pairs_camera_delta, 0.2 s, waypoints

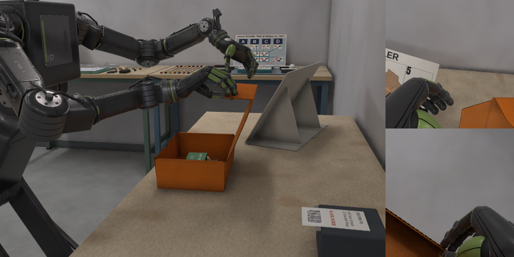R 100 -93 1074, 89 45 6, 45 -86 -25, 1, tips 16 39 125, 21 54 125, 4 55 127, -13 53 123, -28 50 109. L 156 -192 1356, -5 87 -49, -100 -6 0, 56, tips 15 -11 124, 21 -82 125, 4 -83 125, -13 -83 122, -28 -85 109. Base. Camera 434, -2 -97 -25

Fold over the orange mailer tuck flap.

R: position x=+1 y=+20 z=+3 rotation rx=+0.2 ry=+0.6 rz=-2.0 grip=-1 thumb thumb_x=+1 thumb_y=+19 thumb_z=-7 index index_x=-1 index_y=-7 index_z=-3 middle middle_x=+0 middle_y=-9 middle_z=-4 ring ring_x=+1 ring_y=-8 ring_z=-3 little little_x=+0 little_y=-1 little_z=+0 | L: position x=+1 y=+1 z=+0 rotation rx=+0.0 ry=+0.0 rz=+0.1 grip=+1 thumb thumb_x=+0 thumb_y=+0 thumb_z=+0 index index_x=+0 index_y=-1 index_z=+0 middle middle_x=+0 middle_y=+0 middle_z=+0 ring ring_x=+0 ring_y=+0 ring_z=+0 little little_x=+0 little_y=-1 little_z=+0 | base forward=+0 left=+0 turn_left=+0.0
